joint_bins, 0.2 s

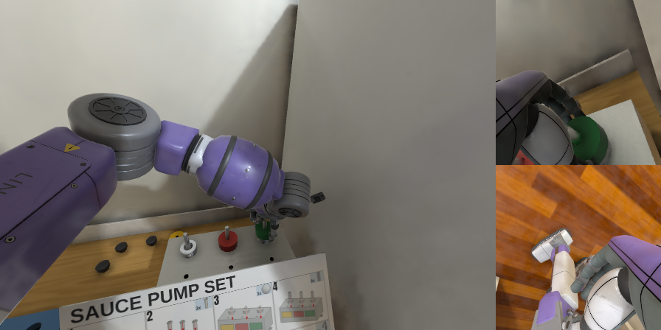R joints -15 23 -25 52 -31 24 -129, -29 -214 472, 75 43 -51, -60 12 -79, 30, tips 15 25 124, 21 69 125, 4 69 126, -12 70 122. L joints 134 13 -119 99 71 -84 126, 538 39 945, 0 0 -100, -79 -62 0, 49, tips 16 -13 124, 24 -77 125, 6 -77 125, -10 -43 56. Torso joints 420. Base. Camera 180 18 1331, 88 17 -45, 20 -98 0

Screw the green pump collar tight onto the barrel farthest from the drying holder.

128 128 128 128 128 128 128 79 128 128 128 128 128 128 128 128 128 128 128 128 126 128 127 128 127 128 129 90 128 128 128 128 128 128 128 128 128 128 128 128 128 128 128 128
